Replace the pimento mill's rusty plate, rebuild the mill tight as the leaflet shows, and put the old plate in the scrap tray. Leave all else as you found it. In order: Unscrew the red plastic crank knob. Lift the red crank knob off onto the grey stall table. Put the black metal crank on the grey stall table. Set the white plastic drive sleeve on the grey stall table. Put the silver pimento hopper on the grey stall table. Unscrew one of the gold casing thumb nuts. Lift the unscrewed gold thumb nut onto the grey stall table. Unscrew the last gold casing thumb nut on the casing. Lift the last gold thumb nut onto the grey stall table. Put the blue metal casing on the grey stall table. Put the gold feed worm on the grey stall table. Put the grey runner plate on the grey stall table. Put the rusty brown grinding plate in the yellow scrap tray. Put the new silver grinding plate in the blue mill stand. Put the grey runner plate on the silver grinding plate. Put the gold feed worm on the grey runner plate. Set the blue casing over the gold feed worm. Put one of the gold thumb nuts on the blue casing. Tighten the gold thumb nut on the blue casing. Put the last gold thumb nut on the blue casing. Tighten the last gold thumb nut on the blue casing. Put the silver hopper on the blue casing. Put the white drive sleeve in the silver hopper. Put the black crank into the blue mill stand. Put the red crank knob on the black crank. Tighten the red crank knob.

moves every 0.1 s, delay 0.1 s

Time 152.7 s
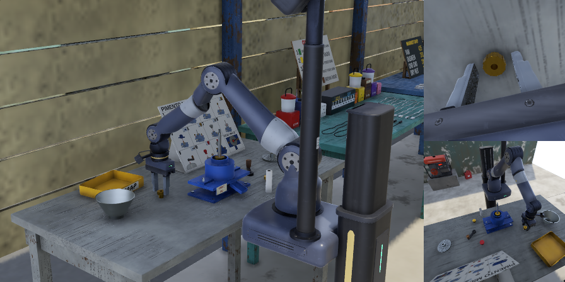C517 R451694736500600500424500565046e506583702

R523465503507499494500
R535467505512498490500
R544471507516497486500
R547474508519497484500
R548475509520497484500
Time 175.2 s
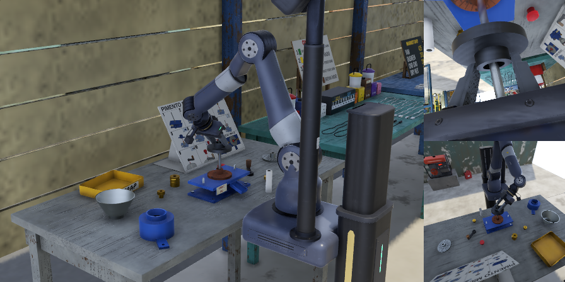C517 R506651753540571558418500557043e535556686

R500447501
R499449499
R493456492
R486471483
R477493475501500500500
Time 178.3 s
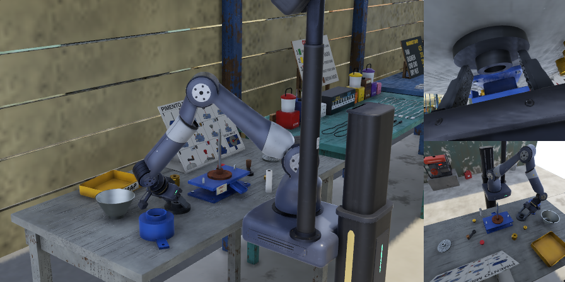C517 R469696710540571559417500556062e493586671

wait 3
R498496497
R495491493
R492486488
R491482487500500500488
R497479493
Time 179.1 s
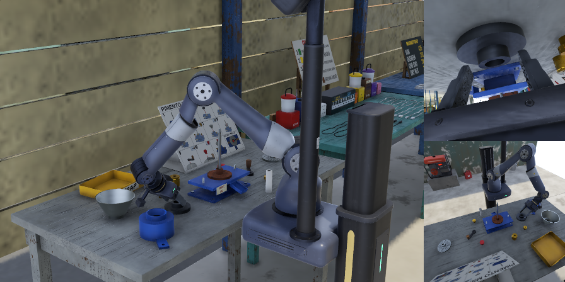C517 R467692707540571559417500556062e494584669

R506477503
R519480519
R529484533
R535485540
R536486540
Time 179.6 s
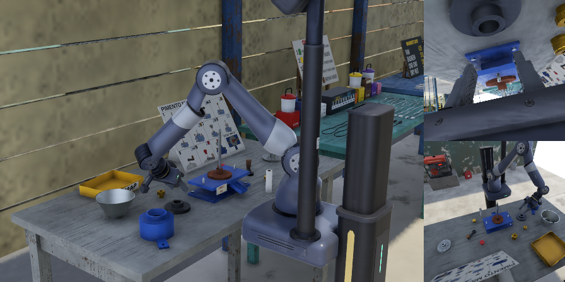C517 R472681713539571559417500556050e502575672

R536486540500501499500
R536485540
R534484538
R532483535
R525486527
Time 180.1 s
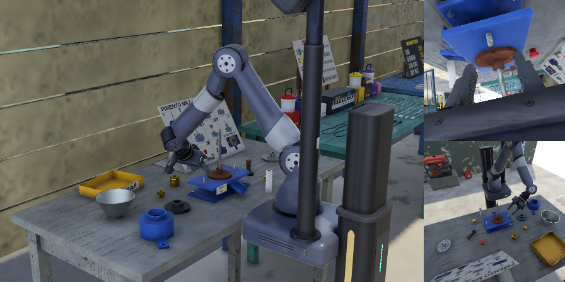C517 R492673735540571558418500557050e516565683

R517490519
R509495510
hold
hold
R505510508
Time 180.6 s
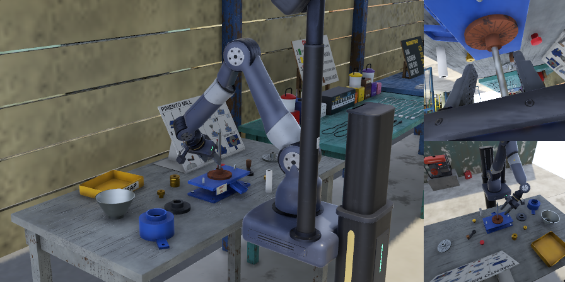C517 R500668744541571558418500557050e523562686

R512520516
R515525519
R513523517500500501500
R510518513
R506511508
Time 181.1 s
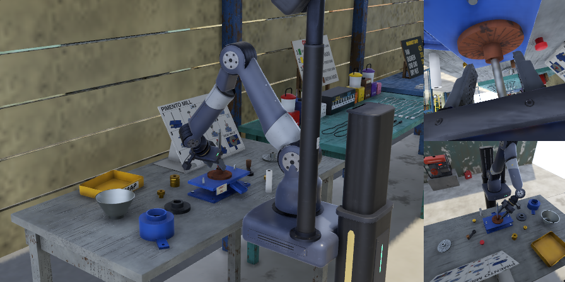C517 R505678751540571558418500557050e520566693

R503505504
hold
hold
R501501500500500500460
R501501500500500500460
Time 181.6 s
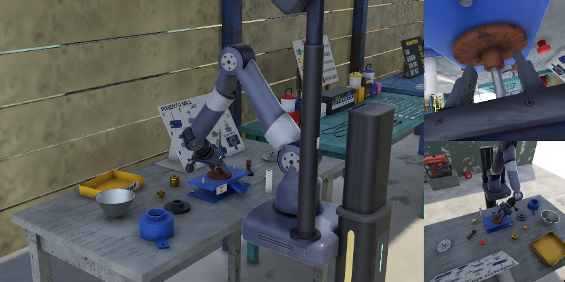C517 R506680753540571558418500557050e519567695

R500501500500500500460
R500500500500500500461
hold
hold
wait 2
R501495500
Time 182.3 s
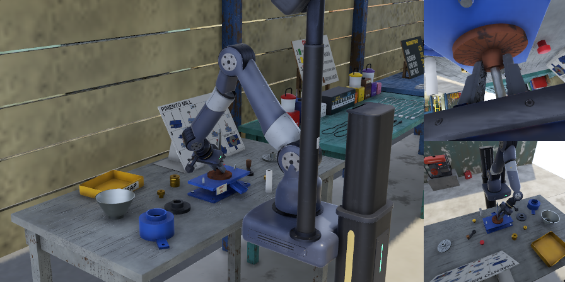C517 R506680754540571558418500557025e519567696

R501487500
R500476500
R500467500
R500458500
R500455500
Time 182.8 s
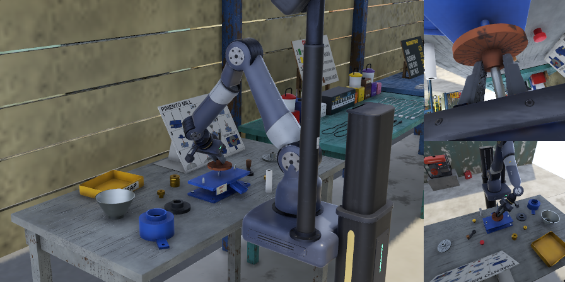C517 R506669753540571558418500557025e525562692

R500454500
R500456501
R500462501
R500471500
R500485500
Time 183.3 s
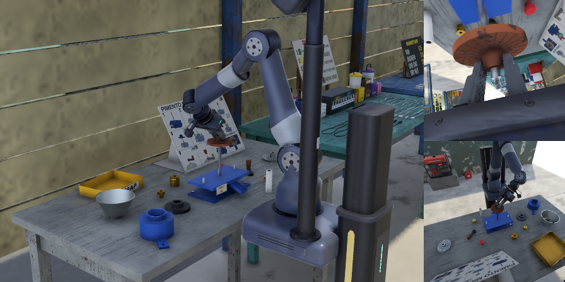C517 R506646753540571558418500557025e538554684

hold
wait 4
R500500501501500500500
hold
hold
R500489501
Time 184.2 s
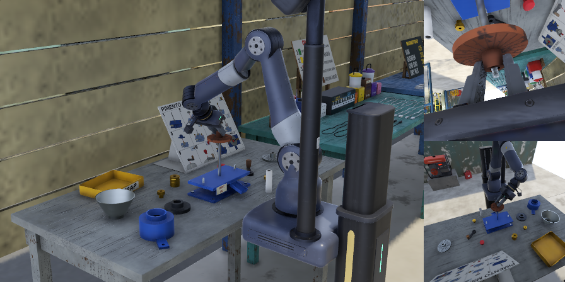C517 R506644753540571558418500557025e540553682

R500477501
R500464501
R498459501
R489468501
R476482501501498499500
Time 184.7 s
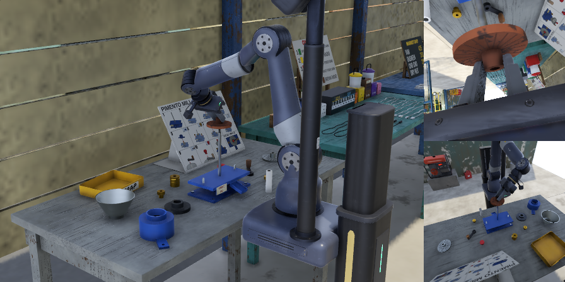C517 R506629754540571558418499557025e545551679

R462498502501493499500
R452511502500489500500
R448519502500487500500
R449522502500485500500
R451524502500483500500
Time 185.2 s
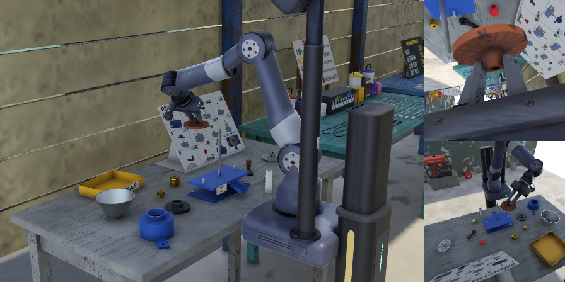C517 R482632755530571564410500543025e534555682

R450526501500482500500
R453526501500482501500
R454526501500481501500
R456525501500481500500
R455526501500481500500
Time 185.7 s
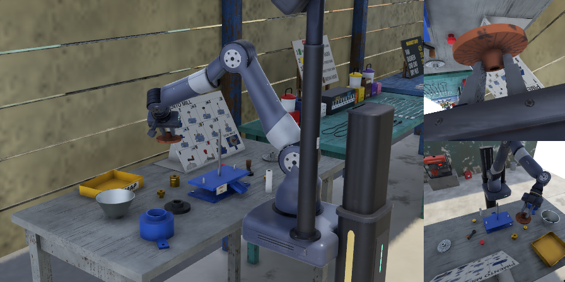C517 R456646756507571570401500510025e520563685

R455527500500481500500
R456526500501482501500
R455526500501482501500
R452528500500482500500
R452527500500483500500
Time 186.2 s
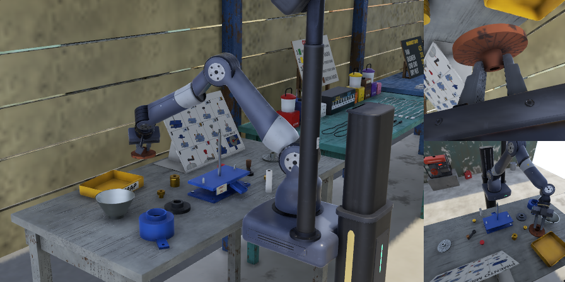C517 R431661756483571569403500476025e508574688

R452525500500484501500
R452523500500486501500
R455521500500489500500
R465516500
R476510500501498501500
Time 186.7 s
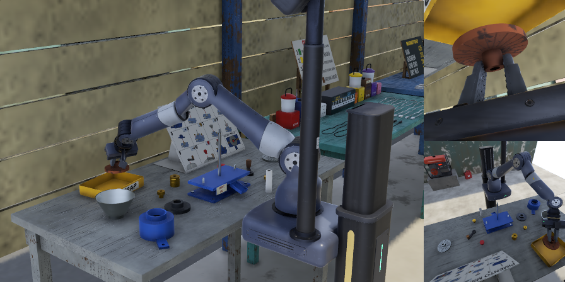C517 R405675756468571562411501454025e495592693

R488504500
R497500500
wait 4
R501498500
R502497500
hold
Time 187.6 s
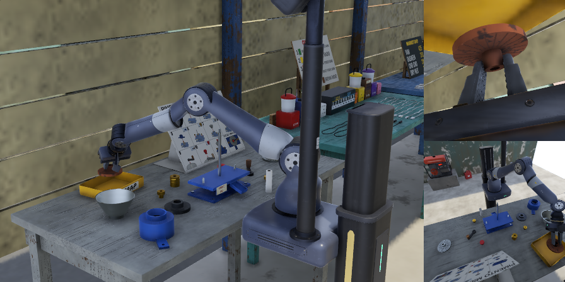C517 R400677756467571562412500453025e491599693

R501498500
hold
hold
R501504499
R502511498500499501500
R503522498
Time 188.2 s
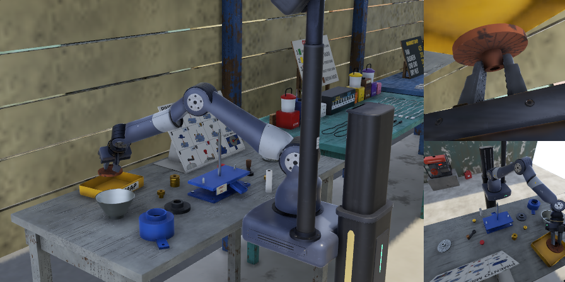C517 R401678756467571562412500453025e491599693

R503529498
R503530498
R503524498
R502516498
R501510499
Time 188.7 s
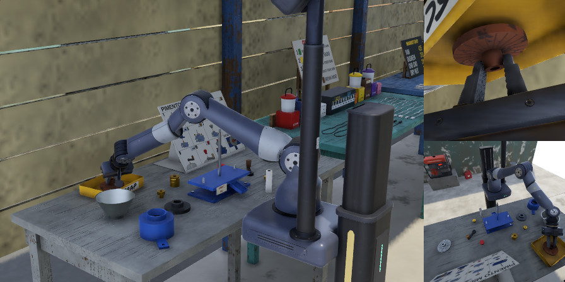C517 R402692755466571562412499452025e488605694

R501505500
R501504500
hold
hold
R501505500500500500525
hold
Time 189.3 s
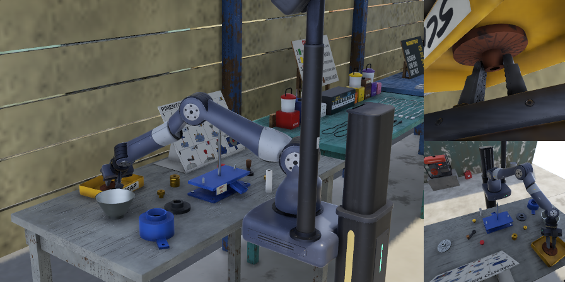C517 R402694755466570562412500452026e487607694

hold
hold
hold
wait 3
R503496496
R505491491
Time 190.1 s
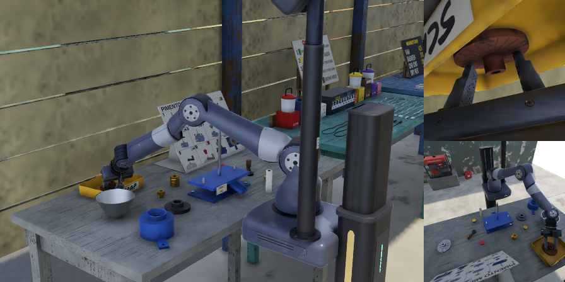C517 R402695755466570562412500452050e487607694

R507485487
R510481485
R519479491
R528478501500502500500
R537479513499504500500
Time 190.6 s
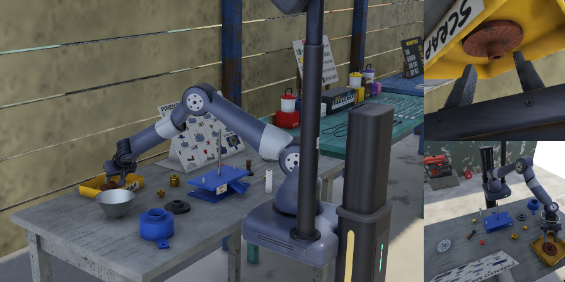C517 R407687749466570562412500452050e491596691

R542481520499506499500
R546483525500509499500
R546486527500510500500
R546488528500511500500
R546490528500511500500
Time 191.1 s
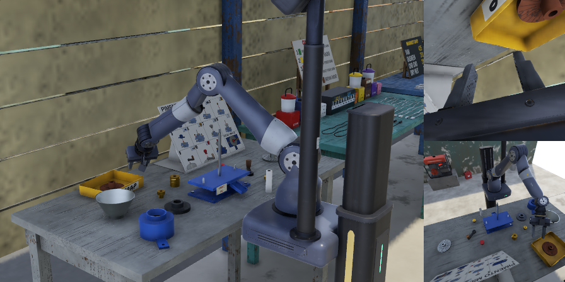C517 R429677760474571566407499464050e503581695

R547492529500512500500
R547493529500513500500
R547495529500514499500
R546496529500514499500
R547498530500514500500
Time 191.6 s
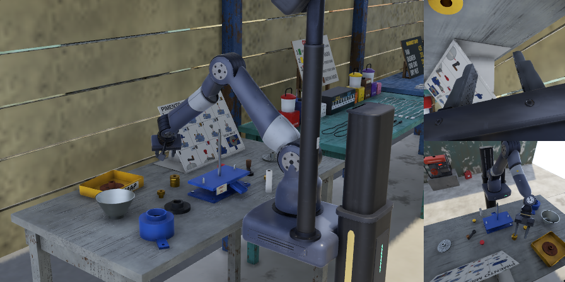C517 R455672776489571570401499486050e513575701

R547498529500514500500
R548500529500515500500
R547501528501515500500
R548503528501516499500
R547504527500515499500
